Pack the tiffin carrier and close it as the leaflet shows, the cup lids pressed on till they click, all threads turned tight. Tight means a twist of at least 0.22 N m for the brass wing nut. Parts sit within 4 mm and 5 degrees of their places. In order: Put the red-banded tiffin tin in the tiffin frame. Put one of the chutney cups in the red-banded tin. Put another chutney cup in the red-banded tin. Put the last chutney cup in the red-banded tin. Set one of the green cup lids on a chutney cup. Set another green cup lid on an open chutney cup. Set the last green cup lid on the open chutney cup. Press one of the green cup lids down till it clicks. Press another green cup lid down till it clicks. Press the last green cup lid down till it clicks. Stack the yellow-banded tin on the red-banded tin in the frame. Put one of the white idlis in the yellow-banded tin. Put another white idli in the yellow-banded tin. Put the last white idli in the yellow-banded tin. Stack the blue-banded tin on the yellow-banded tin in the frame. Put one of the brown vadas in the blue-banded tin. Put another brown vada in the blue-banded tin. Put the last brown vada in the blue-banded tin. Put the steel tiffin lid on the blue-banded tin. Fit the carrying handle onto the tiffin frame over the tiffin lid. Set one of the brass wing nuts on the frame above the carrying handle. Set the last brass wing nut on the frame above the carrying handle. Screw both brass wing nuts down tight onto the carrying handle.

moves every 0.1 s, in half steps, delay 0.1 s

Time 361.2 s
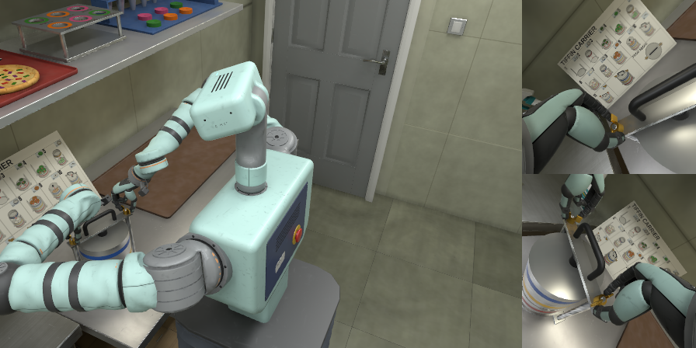C535 R405706496501600500403501525011t513523604i513556605m505537562e469631545 L377706463502600503587500451012t513478604i513443605m506463562e390654376

R504498502502544500500 L504496502496544504500
R504498502502538500500 L504496502496538504500
R504498502502536500500 L504496502496538506500t498499500
R504498500502536500500 L504498500496538506500
R502496500500554500500 L504498500495554506500
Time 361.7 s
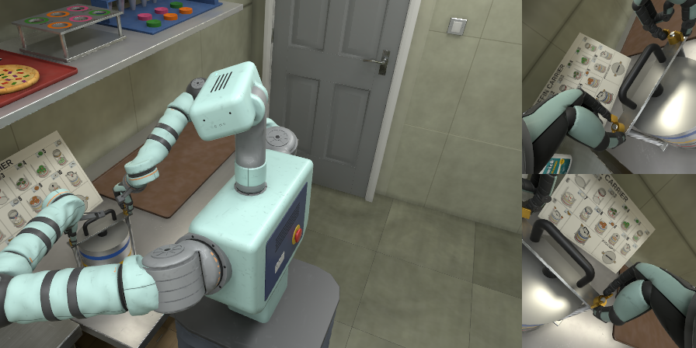C535 R405706496500600500426500567011t513522604i513556605m505537562e461630537 L377706463496600498554500416012t514478604i513444605m506464562e391654370

R502496502500586500500 L506498500495586512500
R502498502500606500500i499500499 L504498498499606514500t498499500
R502498500502612500500 L502498498501612512500i500502499
R502496500502612500500i499500500e468532452 L502498498503614510500
R504496500500612500500 L502496500502616506500
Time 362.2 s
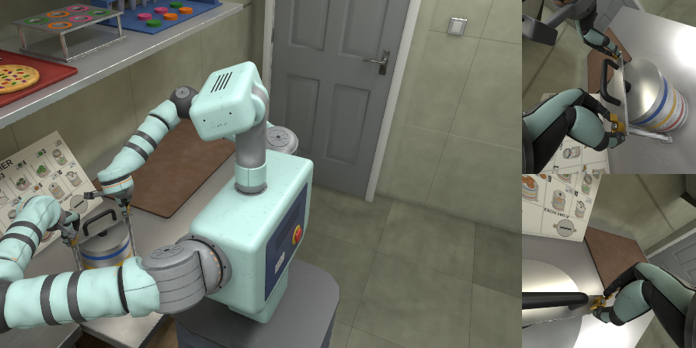C535 R405706496500600500500500600011t512522604i513556605m505537562e450632523 L377706463486599503476500403011t513477604i513444605m506464562e391656369

R504498502500612500500 L502496500500616500500i500501500
R502498502500612500500 L502498502496616498500
R502498502500610500500 L502496502492616499500
R504498502500610500500t502501500e500552506 L502496502488616499500e528486650
R504496502e500522504 L504494502492562501500t499500500
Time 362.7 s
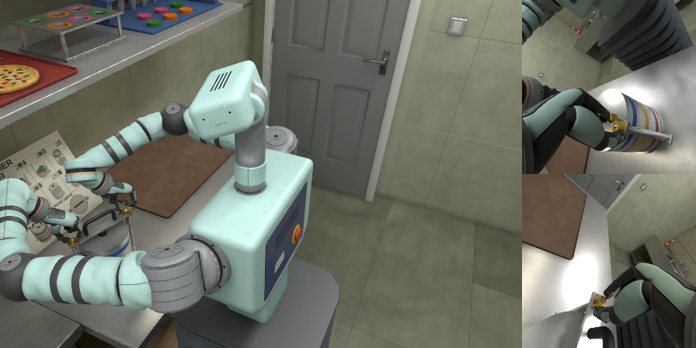C535 R405706496500600500589500546012t512522604i512557606m505537562e446642517 L377706463498599514403501477011t513477605i512444605m506464562e392659393

R504490502500468500500e495474488 L506488502500470504500
R504482498500404502500e497448488 L505484494506410505500i500499500
R503482492502388500500e504448496 L505484488508390503500t498500500
R504482494502386500500 L503484492504384504500t500500499
R502484502500386500500t499500500 L504486502500384502500t501500500
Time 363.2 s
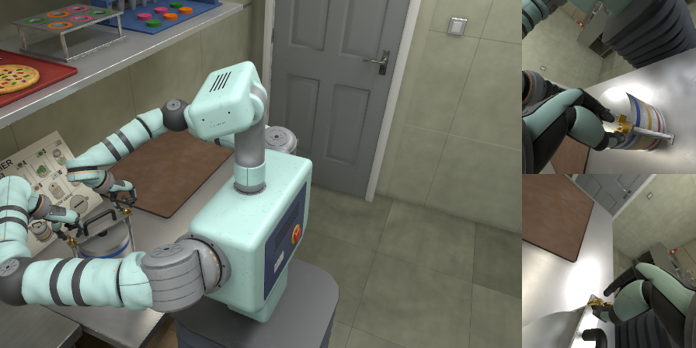C535 R405704496500600500571500570011t513523604i512556605m505537562e446637517 L377704463492599513413500451011t512477605i513444605m506463562e391661384

R503490508498388500500 L505488508500386498500
R505494508498388500500e532474544 L505494508500386494500e501474460
R504496504500390500500e536486553 L502496506499388490500
R502496500500390500500 L500496502503388486500
R502498498498390500500 L502496500507388483500
